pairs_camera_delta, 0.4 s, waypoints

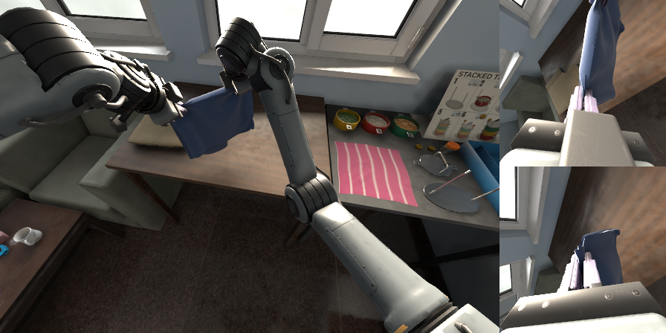R -34 -241 545, -6 -7 100, 45 89 10, 11. L -190 -155 482, 6 -14 99, 45 89 9, 7. Base. Head -18 54. Camera 1382, 0 -59 -81

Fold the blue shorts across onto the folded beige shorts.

R: position x=-22 y=+7 z=-5 rotation rx=+4.9 ry=+1.6 rz=+7.9 grip=-5 | L: position x=-34 y=-10 z=+7 rotation rx=+5.0 ry=+1.9 rz=+7.9 grip=-3 | base forward=+0 left=+0 turn_left=+0.0
